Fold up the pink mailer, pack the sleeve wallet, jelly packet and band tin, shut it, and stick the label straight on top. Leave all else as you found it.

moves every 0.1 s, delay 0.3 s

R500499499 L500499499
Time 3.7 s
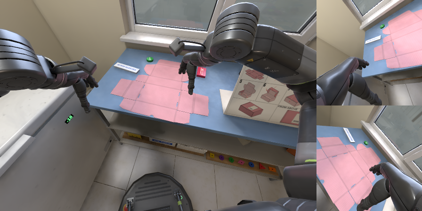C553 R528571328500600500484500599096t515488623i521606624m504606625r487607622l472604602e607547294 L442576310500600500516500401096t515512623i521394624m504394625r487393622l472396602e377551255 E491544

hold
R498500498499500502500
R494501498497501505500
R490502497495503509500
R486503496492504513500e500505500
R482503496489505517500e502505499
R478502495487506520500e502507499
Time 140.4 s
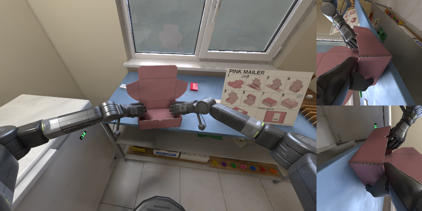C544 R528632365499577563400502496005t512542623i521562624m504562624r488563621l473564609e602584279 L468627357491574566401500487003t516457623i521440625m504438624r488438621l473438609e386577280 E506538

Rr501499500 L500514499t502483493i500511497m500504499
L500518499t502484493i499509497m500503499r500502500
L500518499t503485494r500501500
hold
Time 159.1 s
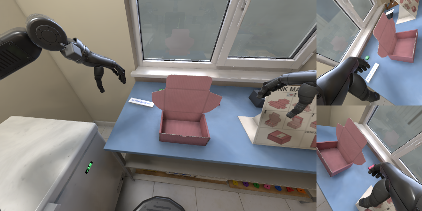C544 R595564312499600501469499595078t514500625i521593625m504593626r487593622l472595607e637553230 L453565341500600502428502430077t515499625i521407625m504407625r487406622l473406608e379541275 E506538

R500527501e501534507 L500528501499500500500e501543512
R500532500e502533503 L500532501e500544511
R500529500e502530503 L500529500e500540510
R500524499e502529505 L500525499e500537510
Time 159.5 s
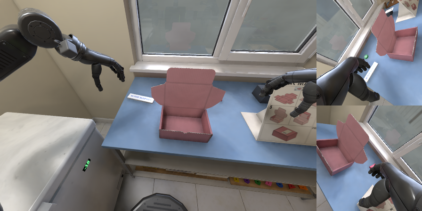C546 R594563309499600500469500595078t514500625i521593625m504593626r487593622l472595607e637554228 L452564337500600502428501430077t515499625i521407625m504407625r487406622l473406608e379546274 E506538

R499522499499500500500e502529506 L499523499e501536510
R499520499e501526505 L499521499e501532510
R499519499e501525505 L500519499e501529510
R500518499e502524505 L500518499e501528510
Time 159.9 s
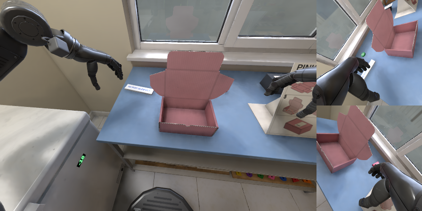C549 R594563302499600500469500595078t514500625i521593625m504593626r487593622l472595607e637555222 L451564330500600501429501430077t515499625i521407625m504407625r487406622l473406608e378550271 E506538

R500520499e502527505 L500520499e501532512
R500522499e502529506 L499522499e502536513
R499522498e502530505 L500521498e503537514
R499519498501500500500e502528505 L499519498e503534514
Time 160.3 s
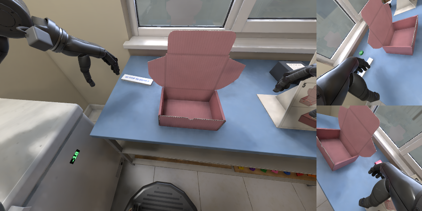C552 R593560295499600499469501595078t514500625i521593625m504593626r487593622l472595607e637553217 L451560323500600501429501430077t515499625i521407625m504407625r487406622l473406608e378551267 E506538

R499514497e501529510 L499514497e504532516
R500509497e501528514 L499509497501500500500e505529517
R500502497501500500500e500518511 L500502497e506518513
L500498497e504507506
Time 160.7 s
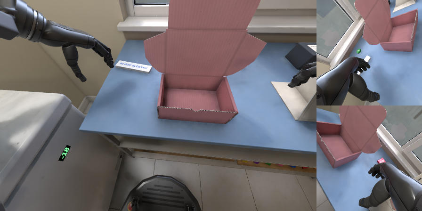C557 R592554286499600500469500595078t514500625i521593625m504593626r487593622l472595607e637550210 L450555314500600501429501430077t515499625i521407625m504407625r487406622l473406608e377551263 E506538

R498505501498500500500e500499500 L497501500500500500500
Re500499501
hold
L500500499
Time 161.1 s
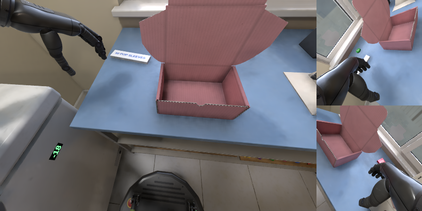C559 R591547280499600502469498595078t514500625i521593625m504593626r487593622l472595607e637549209 L449549309500600502429502430077t515499625i521407625m504407625r487406622l473406608e378549262 E506538

hold
L499499499500500500500e499498499
Le497494496
Le495490493
L500499499
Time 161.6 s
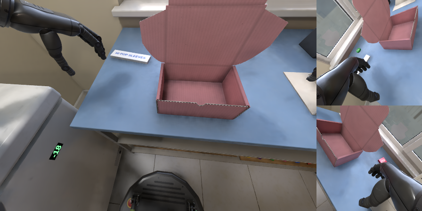C559 R591549281499600500469500595078t514500625i521593625m504593626r487593622l472595607e637548209 L448549309500600502429502429077t515499625i521407625m504407625r487406622l473406608e378549262 E506538

hold
R500500500
hold
hold
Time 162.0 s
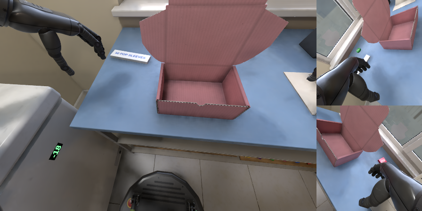C559 R591549281499600500469500595078t514500625i521593625m504593626r487593622l472595607e637548209 L448549309500600502429502429077t515499625i521407625m504407625r487406622l473406608e376546260 E506538

L506503519500495500500t500503500i500497500m500497500r500497500l499496498
L512506539500489500500
L516509550499487500500
L516509550499487500500
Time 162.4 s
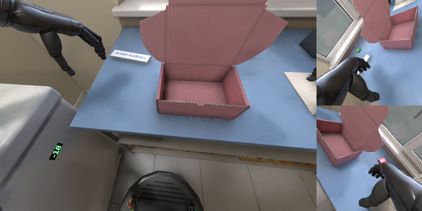C559 R591549281499600500469500595078t514500625i521593625m504593626r487593622l472595607e637548209 L449549309500600502429502429077t515499625i521407625m504407625r487406622l473406608e376546260 E506538

L516509549500487500500
L516509549501486500500
L516509550501486500500e530496524
L515508550500486500500
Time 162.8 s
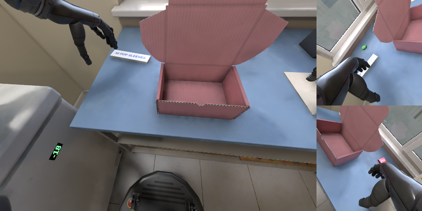C559 R591549281499600500469500595078t514500625i521593625m504593626r487593622l472595607e637548209 L454552327500600501441500419083t515502625i521404625m504404625r487403622l473406607e386547271 E506538

L515508550500486499500
L515508546501487499500
R499499499 L509506530501492500500
hold
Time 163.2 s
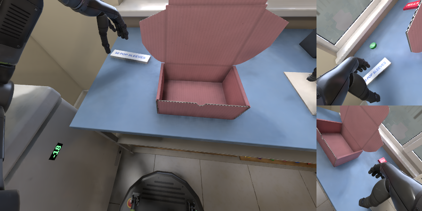C559 R591549281499600500469500595078t514500625i521593625m504593626r487593622l472595607e637548209 L460556347499600500458499409083t515502625i521404625m504404625r487403622l473406607e398546281 E506538

hold
hold
hold
hold
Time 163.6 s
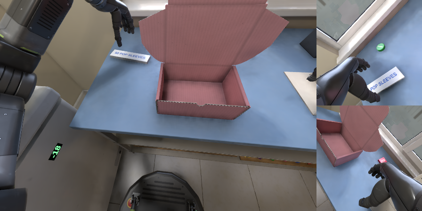C559 R591549280499600500469500595078t514500625i521593625m504593626r487593622l472595607e637548208 L464558360500600499469499405083t515502625i521404625m504404625r487403622l473406607e407545287 E506538

hold
L499499500
hold
L500499500
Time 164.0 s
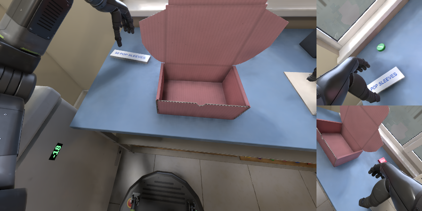C559 R591549281499600500469500595078t514500625i521593625m504593626r487593622l472595607e637548208 L464558360500600500469500405083t515502625i521404625m504404625r487403622l473406607e407545287 E506538

hold
hold
hold
E496491
E485469
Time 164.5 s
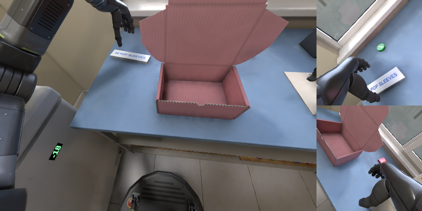C559 R591549281499600500469500595078t514500625i521593625m504593626r487593622l472595607e637548208 L465558361500600500469500405083t515502625i521404625m504404625r487403622l473406607e408545287 E506538

E472441
E463423
E465426
E476449
hold
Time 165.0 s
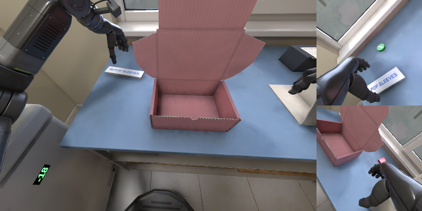C551 R587552284499600500462500593078t514500625i521593625m504593626r487593622l472595607e637551216 L455562356500600500475500403083t515502625i521404625m504404625r487403622l473406607e403548278 E502529

hold
hold
hold
hold
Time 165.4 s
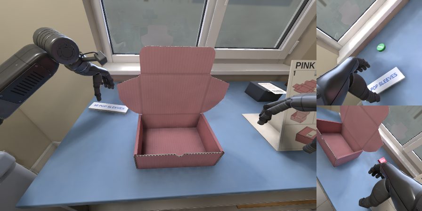C538 R581558290499600500454500589078t514500625i521593625m504593626r487593622l472595607e637557227 L443568349500600500485500401083t515502625i521404625m504404625r487403622l473406607e399554267 E496517

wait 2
Le497490497
Le494481494
Le493477493
Le495478494
Le496478493
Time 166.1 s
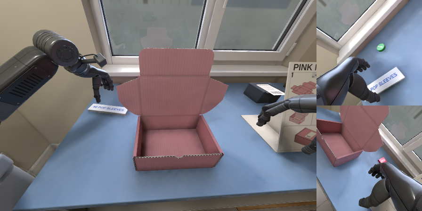C538 R581558291499600499454500589078t514500625i521593625m504593626r487593622l472595607e637557227 L443568349500600500485500401083t515502625i521404625m504404625r487403622l473406607e398553266 E496517

Le498476493
Le499477493
Le501479495
Le501478493
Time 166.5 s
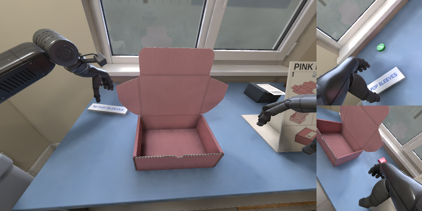C538 R581558291499600499454500589078t514500625i521593625m504593626r487593622l472595607e637557227 L443568349500600500485500401083t515502625i521404625m504404625r487403622l473406607e395543263 E496517

hold
hold
hold
hold
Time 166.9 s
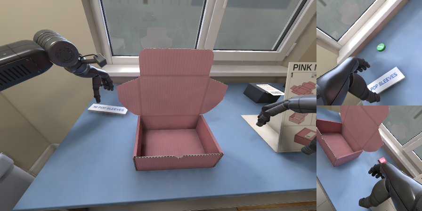C538 R581558291499600499454500589078t514500625i521593625m504593626r487593622l472595607e637557227 L442568349500600500485500401083t515502625i521404625m504404625r487403622l473406607e395534260 E496517

L498518498500499500500t500498500i500502500m500503500r500503500l500499500
L498535497m500501500r500506500l500502501e493512498
L498540497500499500500t501493501i499505501m500502500r500506500l500503501
L498532498t500498500i500505500m500504500r500503500
